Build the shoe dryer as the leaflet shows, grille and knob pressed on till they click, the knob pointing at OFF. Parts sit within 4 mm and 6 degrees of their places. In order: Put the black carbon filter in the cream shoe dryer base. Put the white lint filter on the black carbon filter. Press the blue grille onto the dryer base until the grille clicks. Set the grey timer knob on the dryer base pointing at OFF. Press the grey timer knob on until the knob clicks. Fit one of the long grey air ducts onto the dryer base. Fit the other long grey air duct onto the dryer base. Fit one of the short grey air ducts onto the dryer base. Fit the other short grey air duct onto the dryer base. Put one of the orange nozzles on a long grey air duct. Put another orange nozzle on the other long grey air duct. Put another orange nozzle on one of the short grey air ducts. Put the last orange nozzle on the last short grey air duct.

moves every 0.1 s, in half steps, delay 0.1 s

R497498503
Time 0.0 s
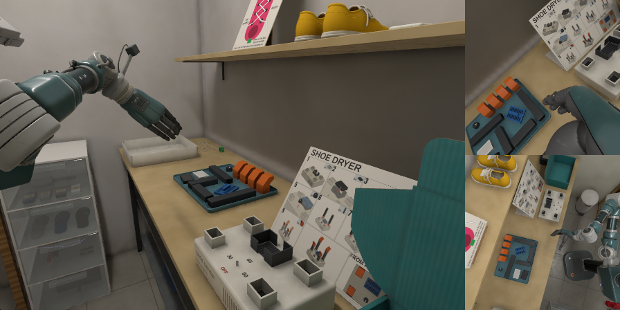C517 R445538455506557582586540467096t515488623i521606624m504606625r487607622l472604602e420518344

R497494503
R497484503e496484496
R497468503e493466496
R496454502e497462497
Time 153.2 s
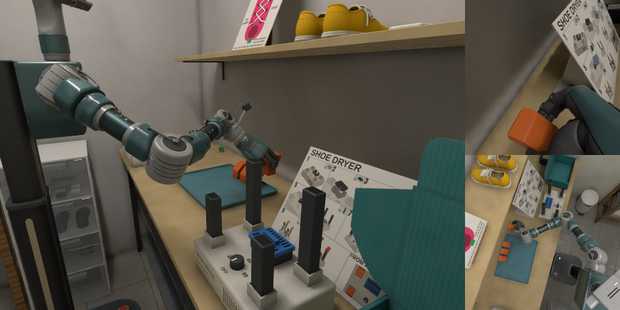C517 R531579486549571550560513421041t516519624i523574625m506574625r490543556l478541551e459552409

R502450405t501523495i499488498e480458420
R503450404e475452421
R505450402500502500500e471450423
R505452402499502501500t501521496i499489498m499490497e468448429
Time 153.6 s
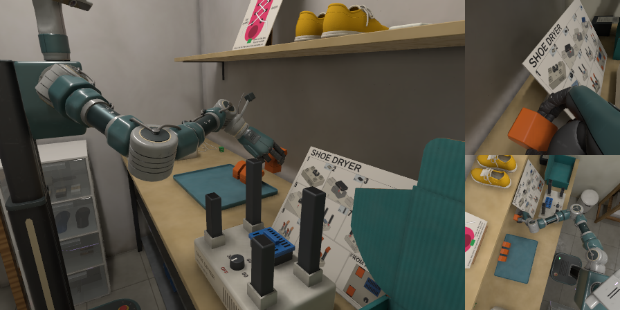C517 R532569465550572549559513421041t515519624i524574626m506574625r490543556l478541551e454543392

R503452404497502500500t501520496i499490498e464442430
R503452404t501519496
R505452402m500491497
R505454399
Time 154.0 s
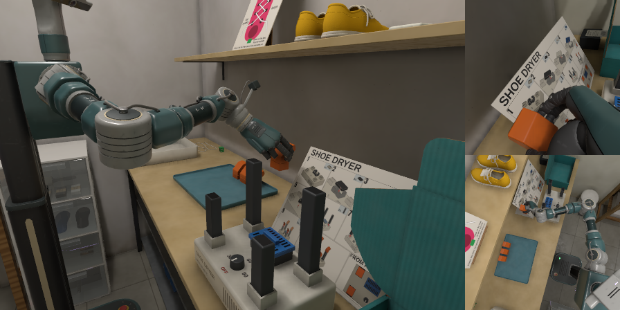C517 R534559444550572548558513420041t515518624i524574625m506574625r490543556l478541551e447530377

R505456399
R503456401499502499500t502521495i499489498m500490497
R503456401t502522495m500489497
R503458401t502523495
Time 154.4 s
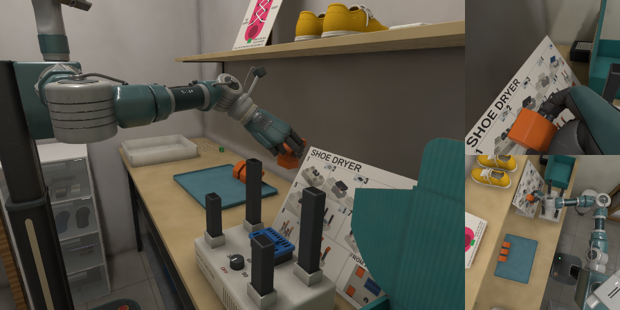C517 R535550422551572547558512419041t515519624i524574625m506574625r490543556l478541551e436516365

R502460400i499488498
R502462400
R500464398499502499500
R499468397
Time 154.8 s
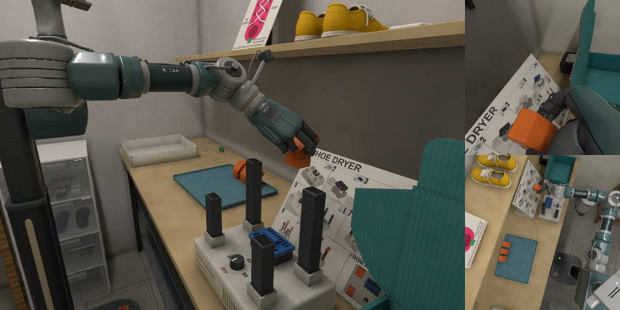C517 R537542400551572547558512419041t515519624i524574626m506574625r490543556l478541551e425502360

R499474397t502521496i499489498
R499482394
R498498407499502499500
R497514431t501519496i499490498m499490497
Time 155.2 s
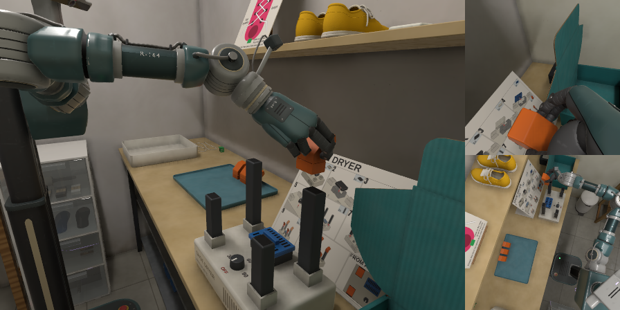C517 R537538377551572546557512419041t516518624i524574626m506574625r490543556l478541551e417494358

R498518462i499491498m499491497
R498510487t501518496
R497502500
Rt501521496i499490498m500490497
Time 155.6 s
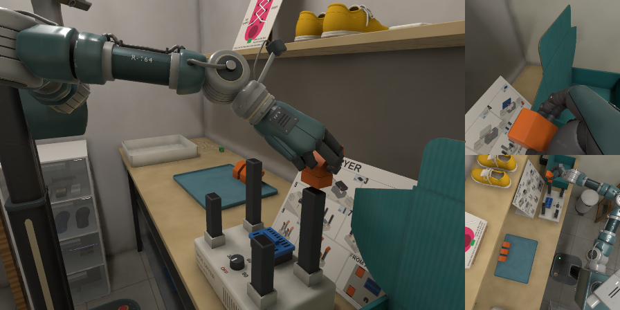C517 R537541370552572546556511418041t515518624i524574625m506574625r490543556l478541551e415493357

Rt502525494i499488497m500488496
Rt502527493i499487497
hold
R496498504m500487496
hold
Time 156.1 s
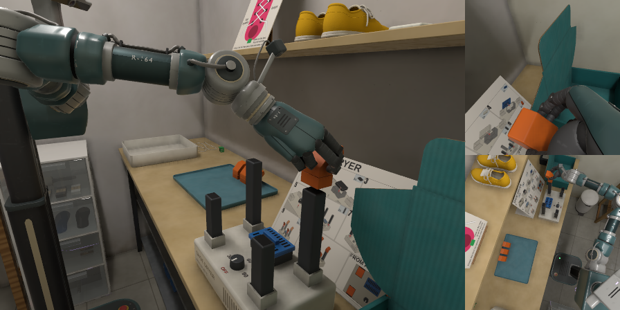C517 R537541370552572546556511418040t516519624i524574625m506574625r490543556l478541551e415493357

hold
Rt502525494m500488497
Rt502523495i499488498m499489497
R496502502t501522495i499489498
R496510502t501520496i499490498m499490497
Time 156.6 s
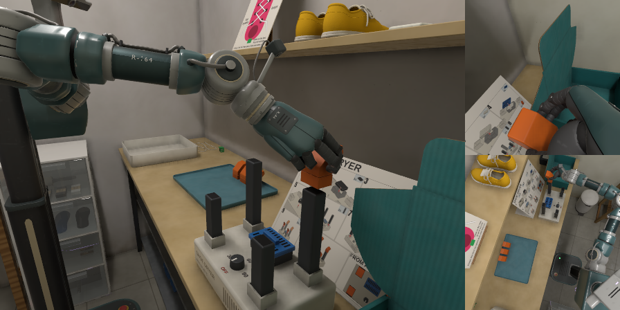C517 R537541370552572546556511418040t516519624i524574625m506574625r490543556l478541551e415493357

R494518503501500499500t501519496i499491498m500491497
R494520503t501518496
R496516502
R496514502t501521496i499489498m500490497
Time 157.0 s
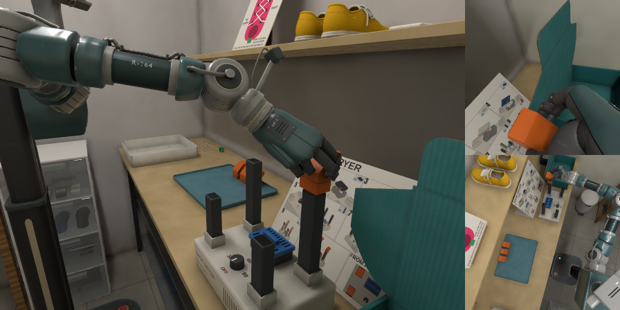C517 R537545370552572546556512418041t515519624i524574625m506574625r490543556l478541551e415493357

R497514503t502526494i499487497m500487496
R497516503t502529493i498486497m500486496
R499516501
R497512500t502527493
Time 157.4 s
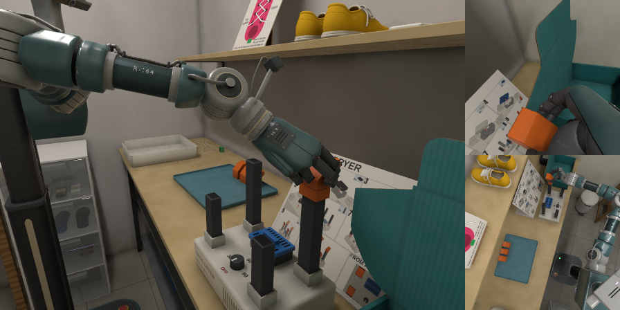C517 R537548370552572546557512418040t515519624i524574625m507574625r490543556l478541551e416493357

R496508502t502525494i499487498m499487496
R497504503t502523495i499488498m499488497
R497504503t502522495i499489498m499489497
Rt502520496m500490497
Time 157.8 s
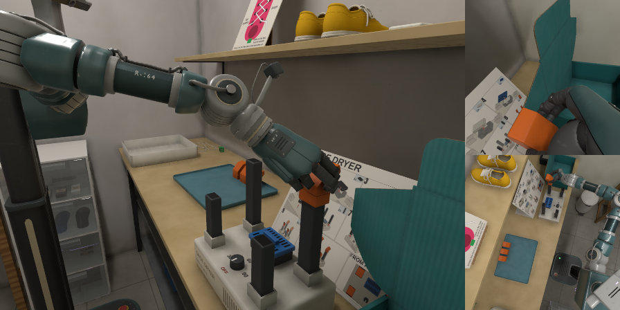C517 R537550370552572546556512418040t515519624i524574626m506574625r490543556l478541551e416494358

Rt501518496i499490498
R497504503500500500500i499491498m500491497
hold
Rt501521496i499490498m499490497
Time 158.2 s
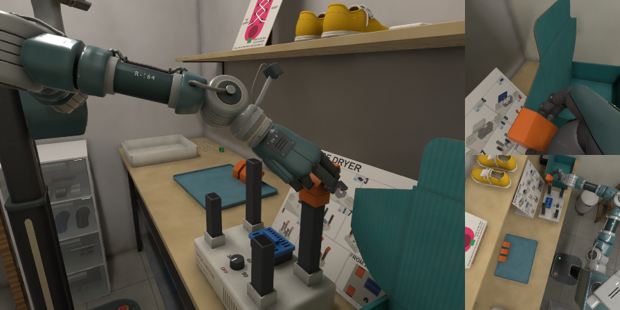C517 R537550370553571546557511418041t516518624i524574625m507574625r490543556l478541551e416494358

Rt501518497i499491499m499491498
Rt500506499i500497499m500497499
Rt500499500i500501500m500501500
Rt500499500
Rt500498500i500502500m500502500
Rt500498500i500503500m500502500
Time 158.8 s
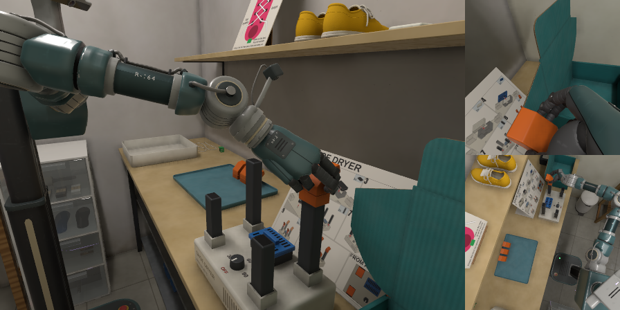C517 R537551370552572546557511418044t516516624i524575625m506575625r490543556l478541551e416494358

R496498502t500495500i500506500m500506500r500499501l500499501
Rt499496500m500505500r500500503l500499504
Rt499498500r500498506l500499503
Rr500499503l501498504
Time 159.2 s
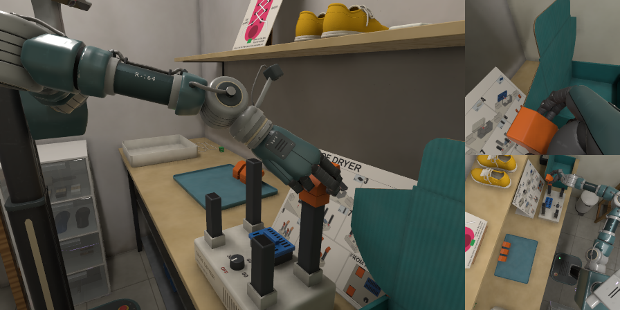C517 R537551370552572546557511418054t516512624i524581625m506581625r490542558l478540554e416494358

R497494503r500497504l501498503
R497472503r500498504l501499503
R494446506
R488426524l501500502
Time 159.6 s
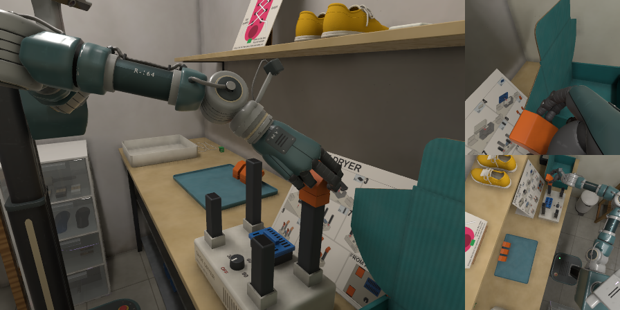C517 R537547370552572546556511418054t515512624i524581625m506581625r490539564l479538558e416494358

R480422547r500501501
R475438573r500501501l500500501
R473462593r500501501
R476484601500498500500
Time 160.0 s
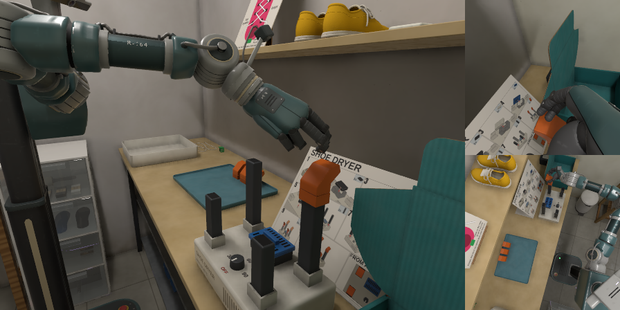C517 R533533381553572546556511418054t515512624i524581625m506581625r490540565l479538559e413490357

R479502604
R481518604501498501500
R484530604
R486536602503498500500
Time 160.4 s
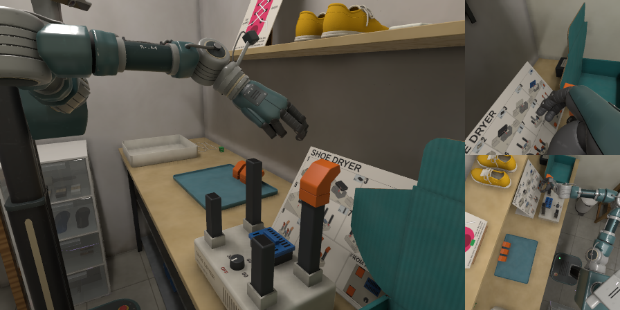C517 R528535403552572546557511419055t515512624i524581625m506581625r490540566l478539559e417493358

R487540601
R487544598500498500500
R488548596
R488548596
